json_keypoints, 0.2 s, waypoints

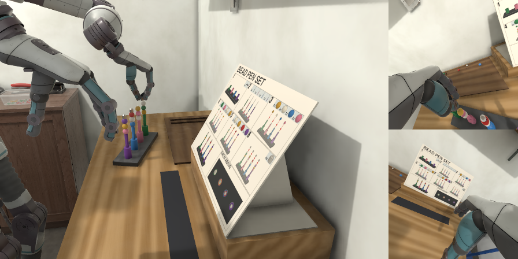R 489 -349 289, 0 0 -100, 100 0 0, 119, tips 21 -14 152, 30 130 154, 6 130 155. L 509 212 203, 2 -2 -100, -86 -52 -1, 1, tips 21 -46 153, 34 -67 154, 9 -67 154. Base. Camera 720 -845 482, -1 93 -37, 100 1 -1
{"right": {"points": [489.2, -348.1, 409.4, 419.5, -348.4, 289.5, 558.5, -348.6, 289.3], "thumb": [21.3, -13.6, 151.9], "index": [29.9, 129.6, 153.6], "middle": [5.7, 130.3, 154.5]}, "left": {"points": [506.9, 214.4, 323.4, 500.1, 206.9, 203.4, 518.0, 217.7, 203.5], "thumb": [21.4, -46.2, 153.0], "index": [33.8, -67.5, 154.2], "middle": [8.8, -67.5, 154.0]}, "base": [0.0, 0.0, 0.000]}

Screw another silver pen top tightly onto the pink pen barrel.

{"right": {"points": [489.0, -348.2, 408.4, 419.2, -348.4, 288.6, 558.2, -348.6, 288.2], "thumb": [21.2, -13.5, 151.9], "index": [30.0, 129.5, 153.6]}, "left": {"points": [493.8, 206.2, 317.4, 486.0, 199.4, 197.4, 501.3, 212.3, 197.4], "thumb": [20.7, -54.3, 150.4], "index": [32.7, -63.3, 152.7], "middle": [8.6, -63.9, 152.5]}, "base": [0.1, 0.0, 0.000]}
